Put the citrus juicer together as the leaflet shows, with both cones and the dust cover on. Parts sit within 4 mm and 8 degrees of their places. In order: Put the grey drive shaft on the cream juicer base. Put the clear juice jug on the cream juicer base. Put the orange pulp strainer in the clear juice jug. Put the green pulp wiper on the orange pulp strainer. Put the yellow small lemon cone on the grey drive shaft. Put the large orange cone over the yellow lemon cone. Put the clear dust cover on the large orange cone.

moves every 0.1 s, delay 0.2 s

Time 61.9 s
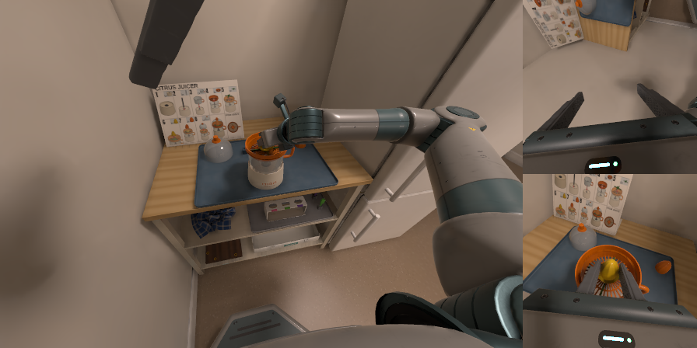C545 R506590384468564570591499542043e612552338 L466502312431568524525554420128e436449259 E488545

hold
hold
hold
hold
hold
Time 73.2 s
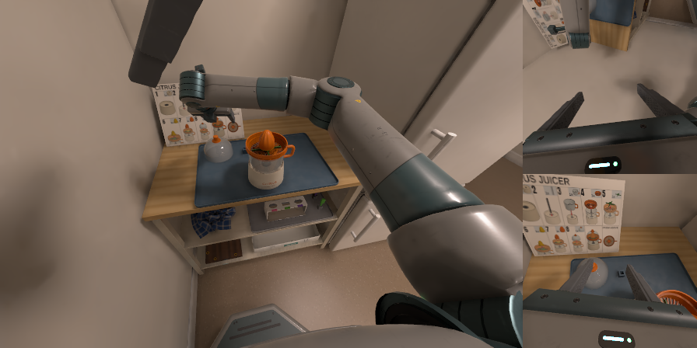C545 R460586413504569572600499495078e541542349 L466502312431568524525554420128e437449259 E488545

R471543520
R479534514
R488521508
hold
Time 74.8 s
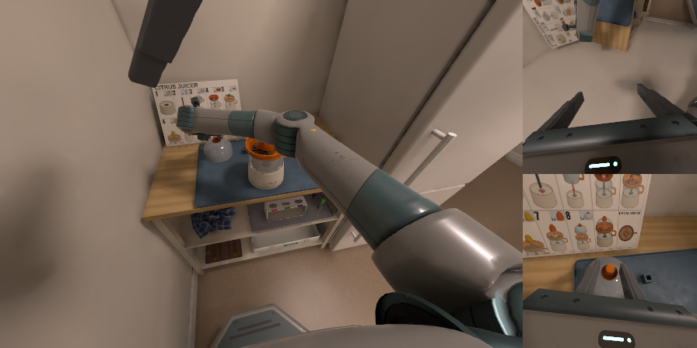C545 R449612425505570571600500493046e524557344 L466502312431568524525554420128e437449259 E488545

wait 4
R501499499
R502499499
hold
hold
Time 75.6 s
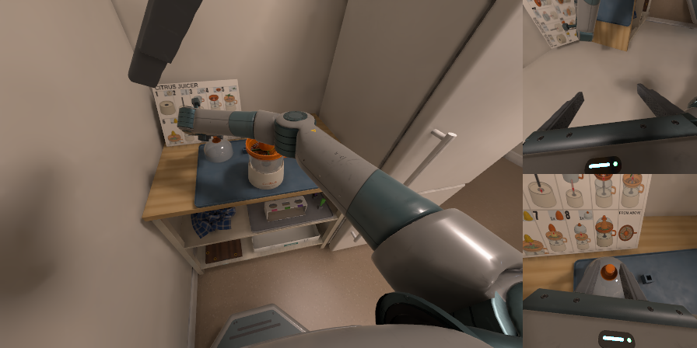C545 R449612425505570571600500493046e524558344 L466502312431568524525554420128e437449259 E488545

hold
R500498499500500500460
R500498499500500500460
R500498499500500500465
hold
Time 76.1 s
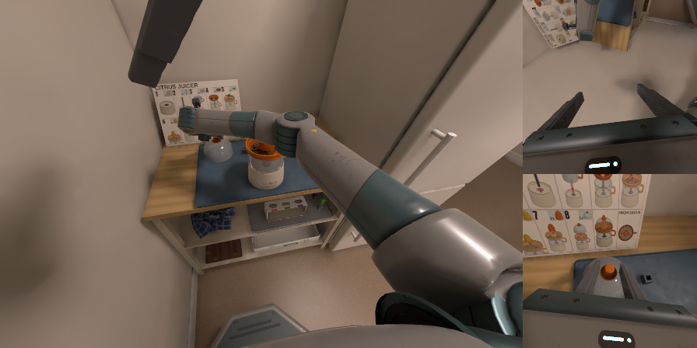C545 R449612425505570571600500493034e524558344 L466502312431568524525554420128e437449259 E488545

R501497499
R502485498
R504471496500499500500
R512456490500496500500
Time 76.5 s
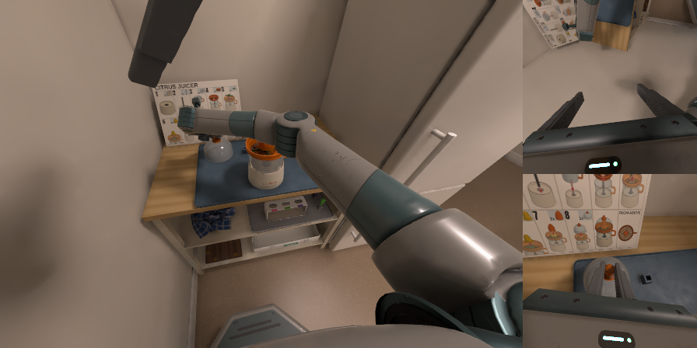C545 R449612425505570571600500493021e524557344 L466502312431568524525554420128e437449259 E488545

R522448484500494500500
R529443479500491500500e552466514 Le500501504
R533442476500490500500e555465512
R535441475500490500500e556465508 Le500501503
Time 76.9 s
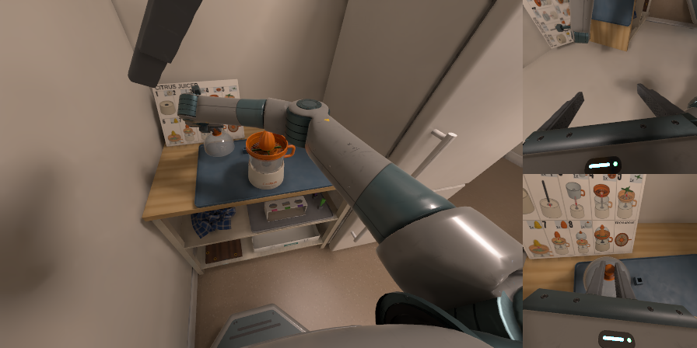C545 R454597421501570572600500499021e536549348 L466502312431568524525554420128e437449259 E488545

R535442474499490500500
R535442474499490500500
R534441474499490499500
R534440474500490499500
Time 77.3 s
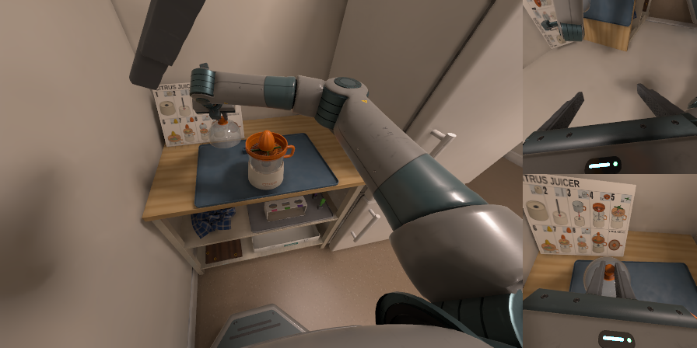C545 R464581414493569572600500509021e549540350 L466502312431568524525554420128e437449259 E488545

R535442473500489499500
R538446471500489500500
R542452469500489500500
R547462465500488500500e561484486
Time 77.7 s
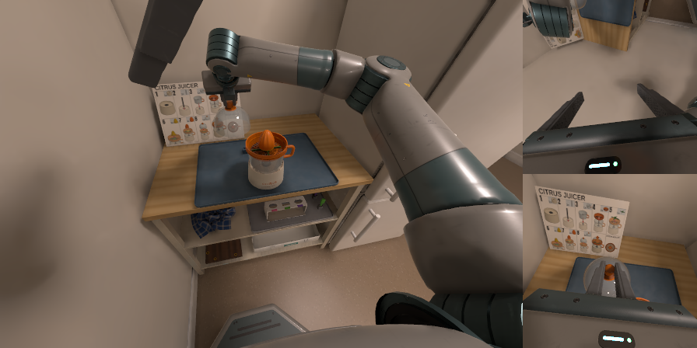C545 R475562406485569570598500521021e566530349 L466502312431568524525554420128e437449259 E488545

R551472462499488500500e566490483
R553484460499488500500e569497480
R553493460499489500500
R545499466500491500500
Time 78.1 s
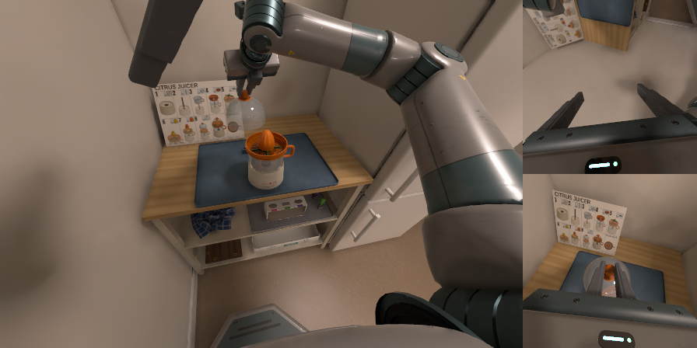C545 R492550394475569567594500535021e591524344 L466502312431568524525554420128e436449259 E488545

R535501473499493499500
R520501483
R509500491
R502500496500499500500
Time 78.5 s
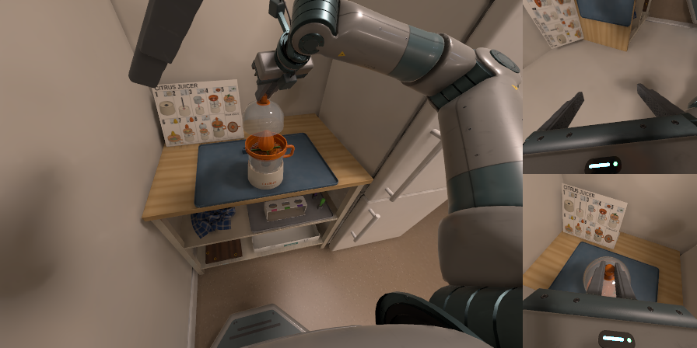C545 R504550385469569565591500542021e604526339 L466502312431568524525554420128e436449259 E488545

R500499498
hold
hold
hold
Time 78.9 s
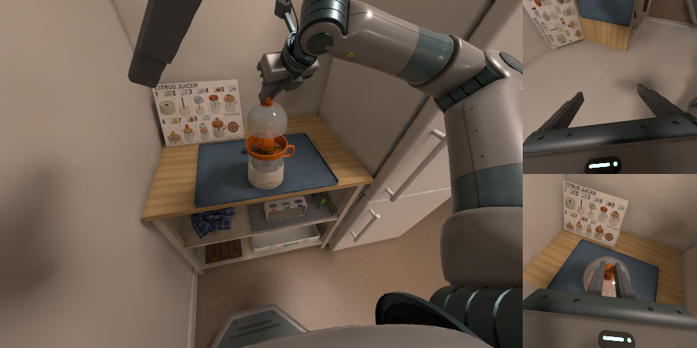C545 R506550384469570564590500544021e608526337 L466502312431568524525554420128e436449259 E488545

hold
R497499498
hold
hold
hold
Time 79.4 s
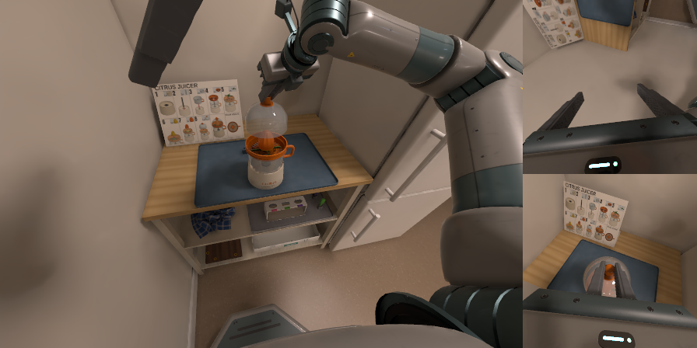C545 R506550384469570564590500544021e608526337 L466502312431568524525554420128e436449259 E488545

hold
R501511499
R502523499
R502536500
R501541499
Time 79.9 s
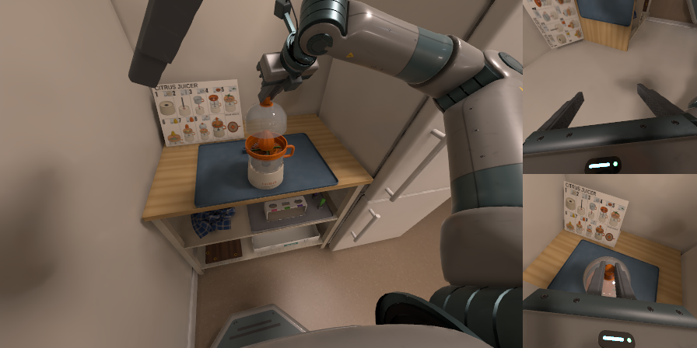C545 R505550384469570564590500544021e608527337 L466502312431568524525554420128e436449259 E488545

R500537499
R499530498e502517501
R499523498e503512500
R499519497
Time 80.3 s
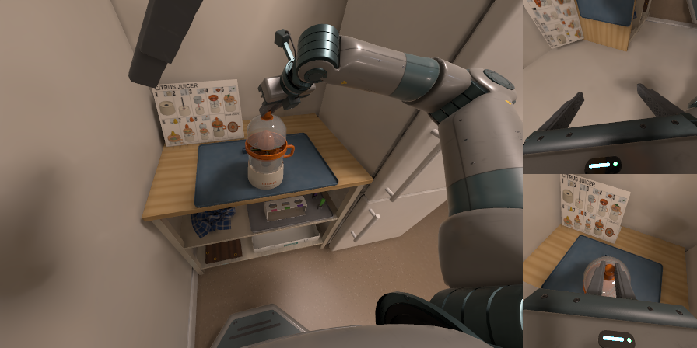C545 R506563384469570564590500544021e609534338 L466502312431568524525554420128e436449259 E488545

R500512498
R500506498
hold
hold
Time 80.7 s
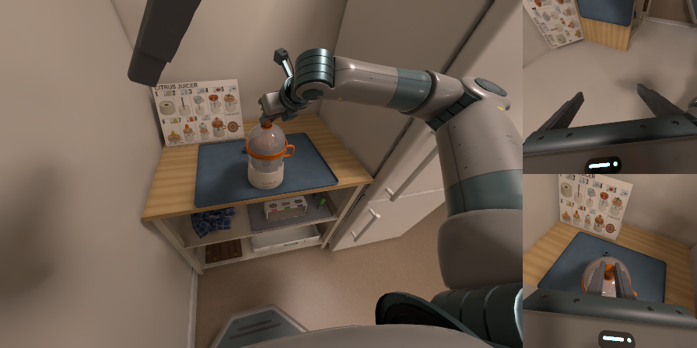C545 R506570384469570564590500544021e610538338 L466501312431568524525554420128e436449259 E488545

hold
R499499499500500500521
hold
R499499499
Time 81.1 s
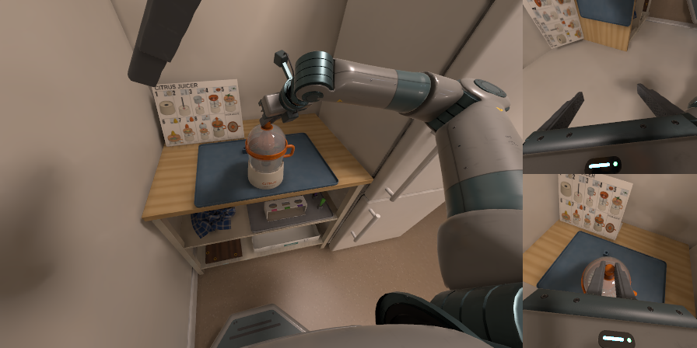C545 R506570384469570564590500544036e611538338 L466501312431568524525554420128e436449259 E488545

hold
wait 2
R501488495
R505477489
R514467480
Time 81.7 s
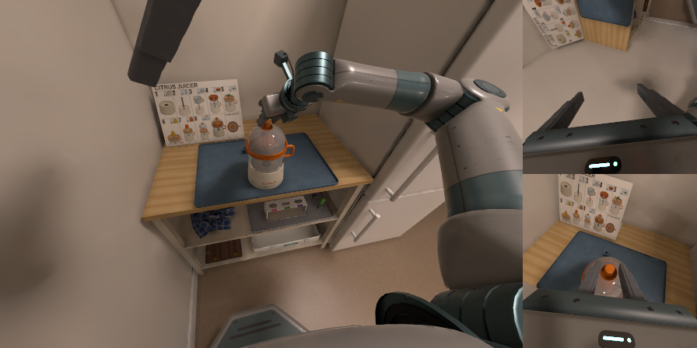C545 R506570384469570564590500544042e611538338 L466501312431568524525554420128e436449259 E488545

R524464471
R534468463
R541475459e538485472
R543481458
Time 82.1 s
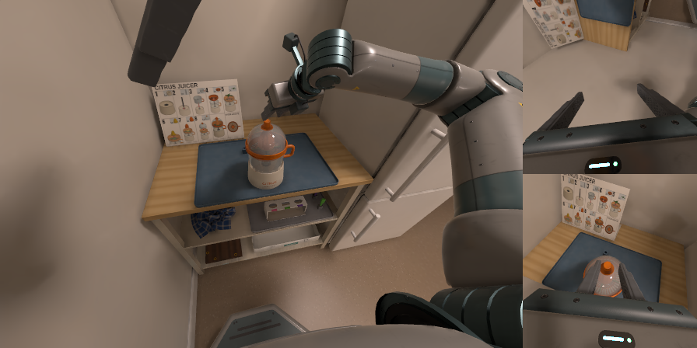C545 R511561377468569565590500544042e614533335 L466501312431568524525554420128e436449259 E488545

R542485460
R535488466
R526491474
R515494484
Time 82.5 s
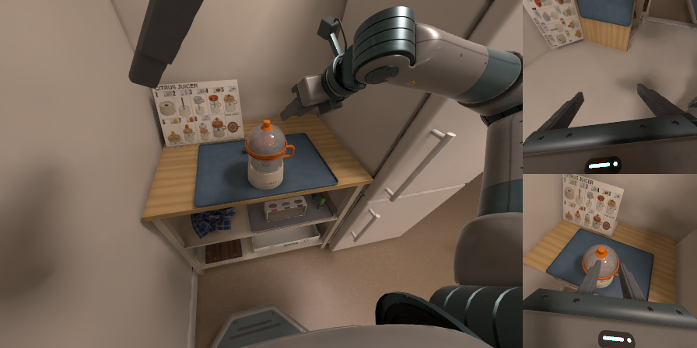C545 R526554364468569565590500544042e629530323 L466502312431568524525554420128e436449259 E488545

hold
hold
hold
hold
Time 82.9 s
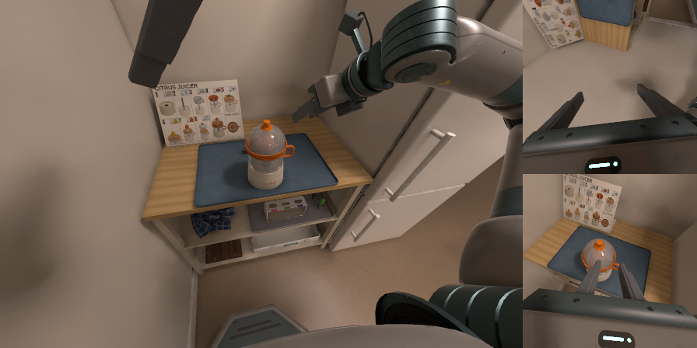C545 R530553360468569565590500544042e632529320 L466502312431568524525554420128e436449259 E488545

hold
hold
hold
hold
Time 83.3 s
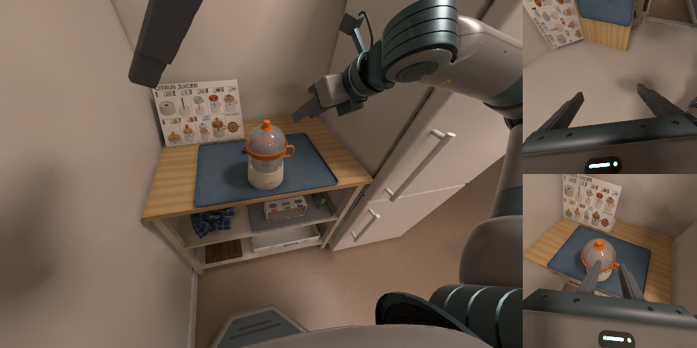C545 R530553360469570565590500544042e632529320 L466502312431568524525554420128e436449259 E488545

hold
hold
hold
hold
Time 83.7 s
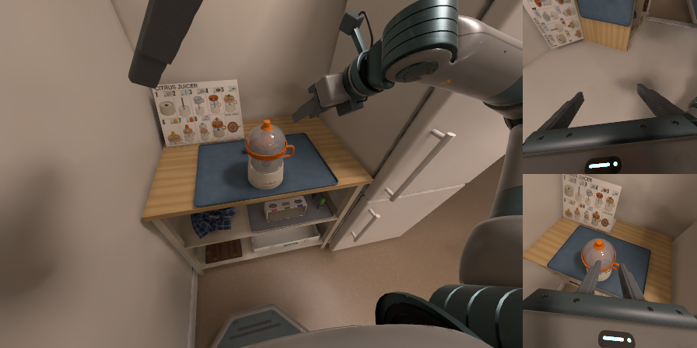C545 R531553360469570565590500544042e632529320 L466502312431568524525554420128e436449259 E488545

done
